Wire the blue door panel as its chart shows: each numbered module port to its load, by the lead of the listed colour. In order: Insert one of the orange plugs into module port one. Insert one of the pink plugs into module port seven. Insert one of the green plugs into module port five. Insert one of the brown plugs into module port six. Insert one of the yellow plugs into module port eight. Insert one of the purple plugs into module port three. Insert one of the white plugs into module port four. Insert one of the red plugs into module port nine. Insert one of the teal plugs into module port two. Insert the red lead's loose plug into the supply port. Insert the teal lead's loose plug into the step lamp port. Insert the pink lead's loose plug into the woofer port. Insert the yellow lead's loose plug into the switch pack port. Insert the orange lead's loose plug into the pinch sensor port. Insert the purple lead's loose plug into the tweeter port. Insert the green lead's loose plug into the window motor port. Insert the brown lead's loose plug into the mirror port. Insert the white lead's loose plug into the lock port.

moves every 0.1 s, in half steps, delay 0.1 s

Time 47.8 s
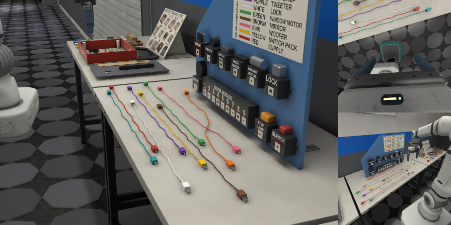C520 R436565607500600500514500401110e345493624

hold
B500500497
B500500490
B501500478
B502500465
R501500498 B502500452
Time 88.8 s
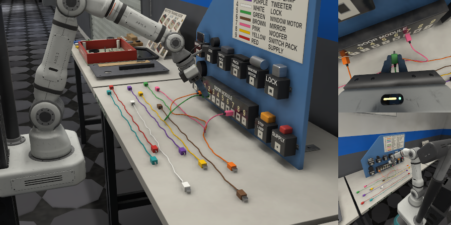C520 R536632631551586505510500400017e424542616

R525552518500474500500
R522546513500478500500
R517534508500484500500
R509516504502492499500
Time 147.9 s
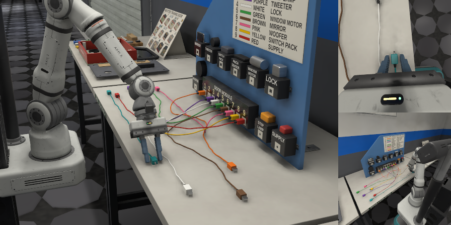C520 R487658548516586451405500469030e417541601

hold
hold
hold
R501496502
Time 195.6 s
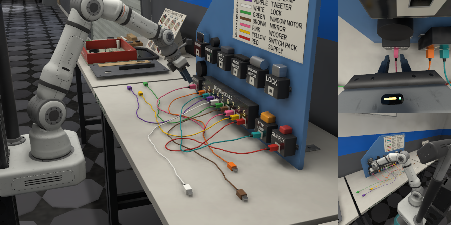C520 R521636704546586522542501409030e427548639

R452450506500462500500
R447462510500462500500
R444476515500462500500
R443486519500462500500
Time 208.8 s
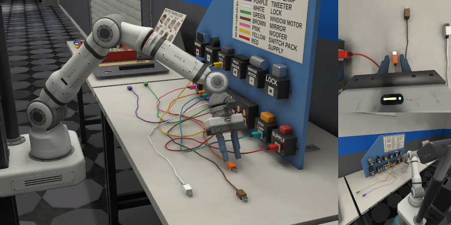C520 R546651536518586452406500466030e455563591

R500526500500498500500
R500530500
R498524499
R498514501
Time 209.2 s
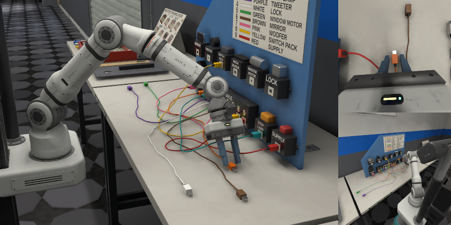C520 R546656536518586452406500465030e456564590

hold
hold
hold
R500500500500500500470
hold
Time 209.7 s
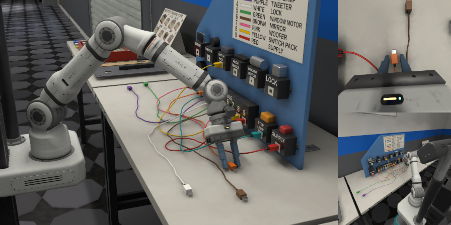C520 R546658536518586452406500465030e457564590

hold
hold
hold
hold
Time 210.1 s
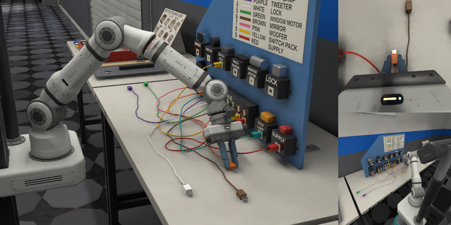C520 R546658536518586452406500465017e457564590

R500496500
R502480499500496500500
R502458499500488500500
R501432502500482500500
R502412506500476500500
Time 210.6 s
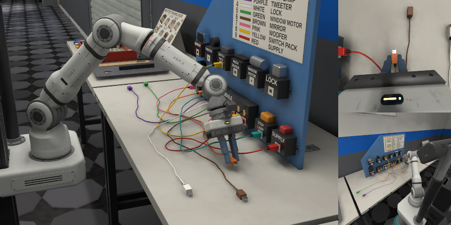C520 R546652536521586453409500460017e455563591

R501402512500470500500
R501400518500466500500
R501404529500464500500
R501410535500464500500
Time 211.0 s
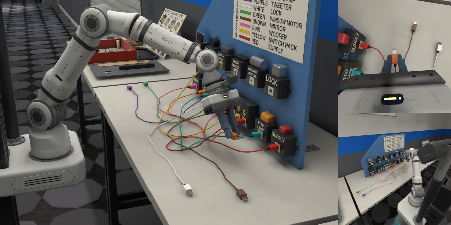C520 R547631540531586459420500440017e446555593

R499420544500464500500
R499430550500464500500
R498440556500464500500
R496448563500464500500
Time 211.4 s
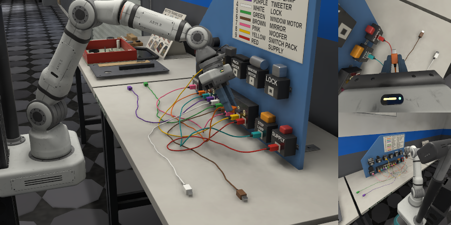C520 R547615549541586468439500421017e436549596

R493458570500464500500
R495466576500464500500
R495474582500464500500
R492482587501464502500
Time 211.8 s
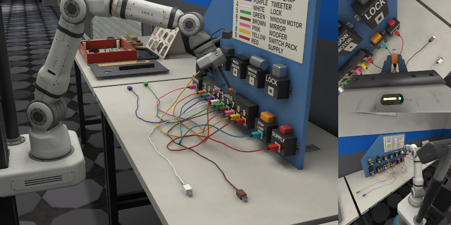C520 R545606565548585480462499407017e429545601

R491486591502464501500
R491490593502464499500
R491492593500462500500
R490490596500462500500
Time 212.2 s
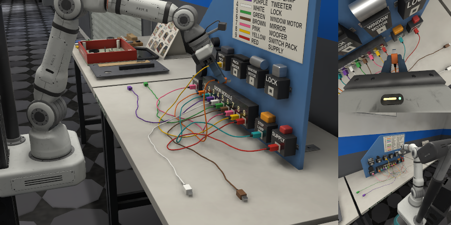C520 R543603585551586494489500401017e423542605

R491492593502464499500
R493492591502466499500
R507504581500466500500
R521514565500470500500
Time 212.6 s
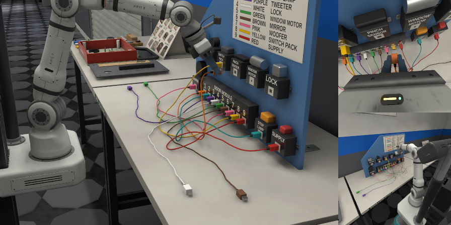C520 R542602604551585508515500401017e420541608

R530520542501478502500
R526518522502484499500
R517512508502492499500
hold
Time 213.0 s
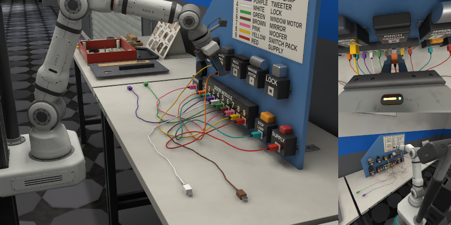C520 R547606612549586516530500405017e426543609

hold
hold
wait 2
R515498502
R529496507
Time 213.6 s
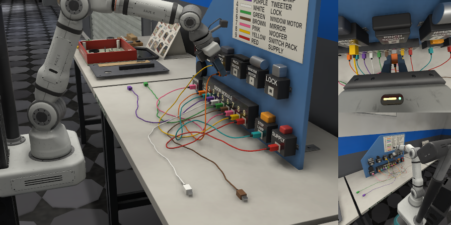C520 R547606612549586516530500405017e427543609

R531500508
R525500508
R520498505499500498500
R520500505
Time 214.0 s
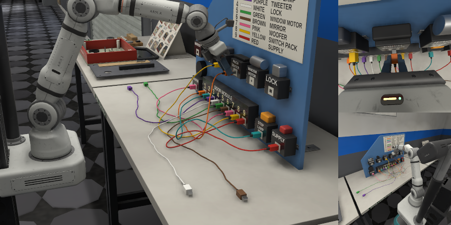C520 R553606614549586516530500405017e432546609

R520500505
R518500506
R518500506
hold
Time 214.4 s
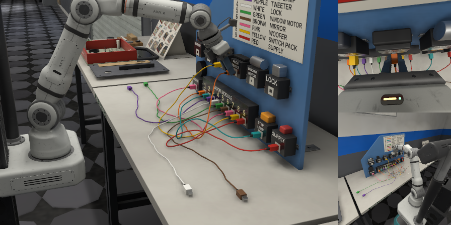C520 R556606615548586515531500405017e435547610

R507500502
R504500501
R500500500
R496500499
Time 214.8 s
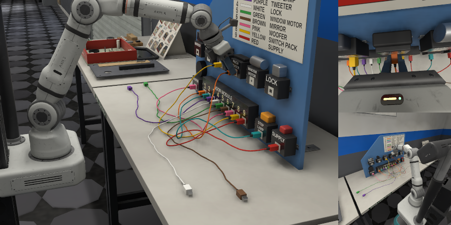C520 R556606615549586515530500405017e435547610

hold
hold
R498498501500500500500
hold
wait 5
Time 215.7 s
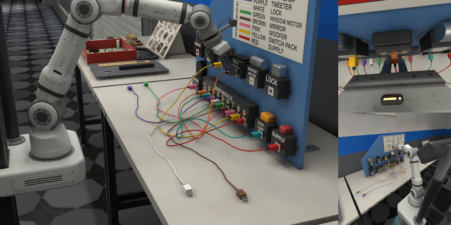C520 R556606615550585515530500405017e434546610

hold
R500498500500500500513
hold
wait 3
R493490498
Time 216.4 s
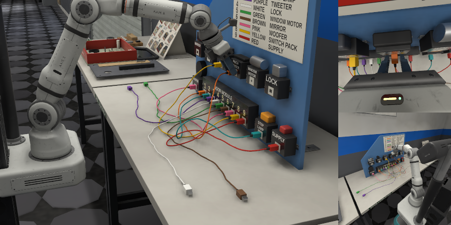C520 R556605615550585515530500405030e434546610

R482472496
R468450502501496502500
R452432513501492502500
R439442535500484500500
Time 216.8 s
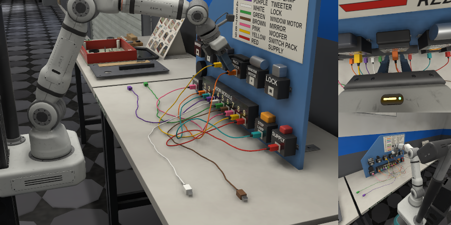C520 R551598615549586517532500405030e428544610

R429466562500476500500
R430496580500470500500
R436516587498468501500
R438526588500468500500
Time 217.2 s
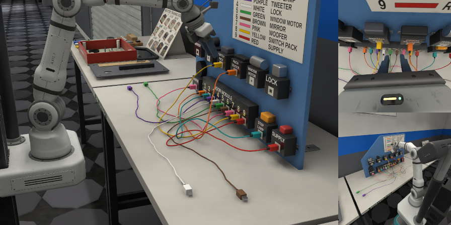C520 R538592626546585524546500411030e418540612

R439530590501468502500
R439530590501468502500
R439528590500468500500
R439528590500468500500
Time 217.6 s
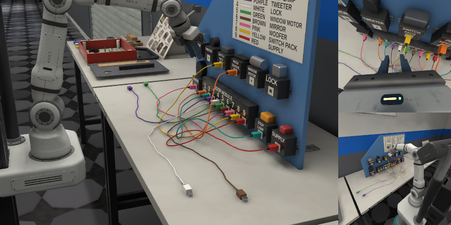C520 R525598645539586533566499425030e410539614

R438528588502468501500
R438530588501468502500
R438528588500468500500
R436528589500468500500
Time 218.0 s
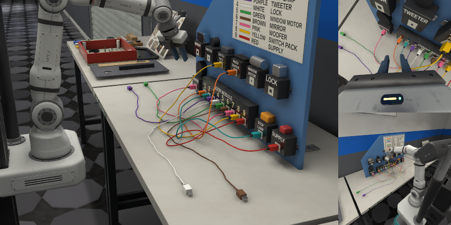C520 R511605665530586542582499442030e405538616

R436530589502468501500
R438530588502468501500
R438528588500468500500
R436528589500468500500
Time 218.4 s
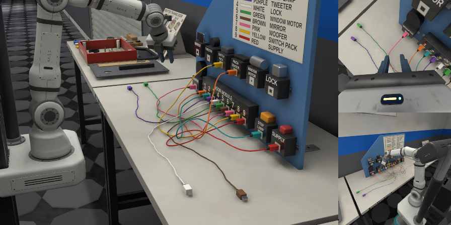C520 R498611684520586548593500463030e404538618

R438528587501468502500
R438528587501468502500
R438528588502468499500
R438528588502468499500
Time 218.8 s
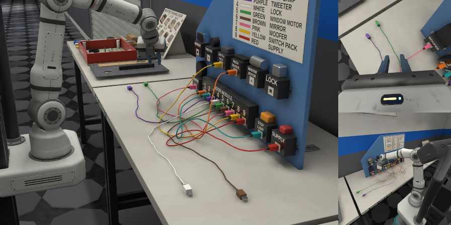C520 R482618705506586551599500489030e407539624

R438528587501468502500
R438530587501468502500
R436530587500470500500
R439532584502470499500
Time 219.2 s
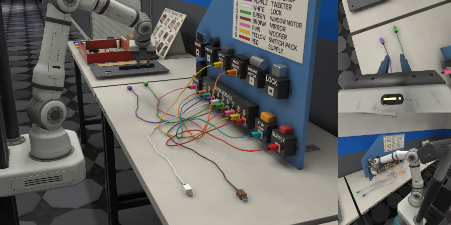C520 R470623721495586551600500510030e410540631

R442536579502470499500
R450548571501474502500
R457560559501480502500
R471570541502486499500
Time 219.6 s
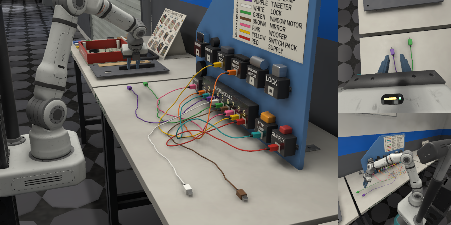C520 R456634740483586548595500532030e415546645

R482576525502490499500
R493568512
R497554505500498500500
R498532499
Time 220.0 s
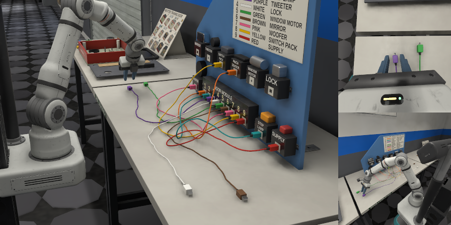C520 R453649745480586548592500538030e419550652

R500512500
hold
hold
hold
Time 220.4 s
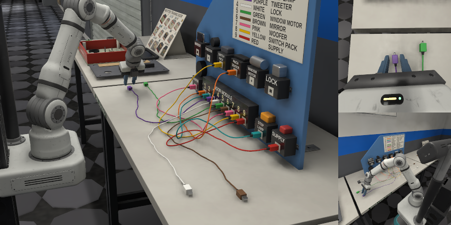C520 R453651745480586548592500539030e419550653

R500514500
R501526502
R502530501
R502526499
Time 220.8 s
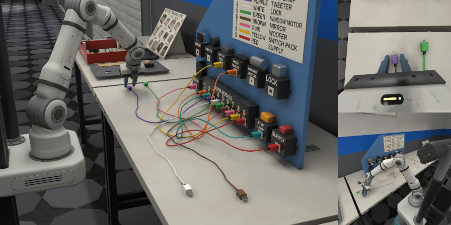C520 R453655745480586548592500539030e420551654

R500516500
hold
hold
R500500500500500500470
hold
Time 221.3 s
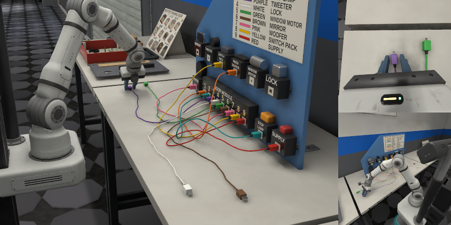C520 R453658745480586548592500539030e421552656

hold
hold
hold
hold
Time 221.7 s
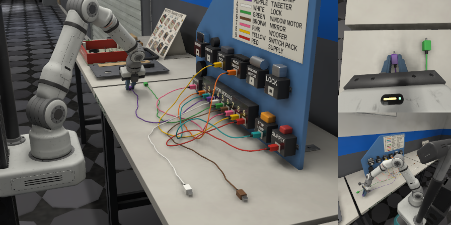C520 R453658745480586548592500539017e422552656

R500496500
R500478500500506500500
R501456498500512500500
R510430491500522500500
R520416482500532500500
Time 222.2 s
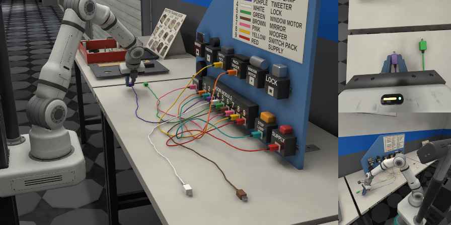C520 R454651744483586549595500533017e420550653

R533416467500536500500
R542426454500538500500
R556442444500538500500
R562454436500538500500
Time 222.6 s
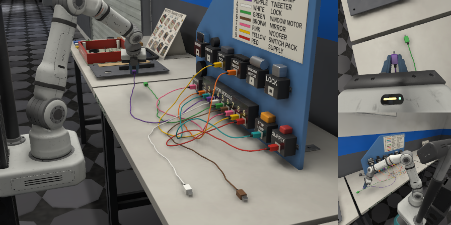C520 R461634737497586552600500506017e413544641

R566462429500538500500
R567464425498538501500
R567464425498538501500
R568464427500540500500
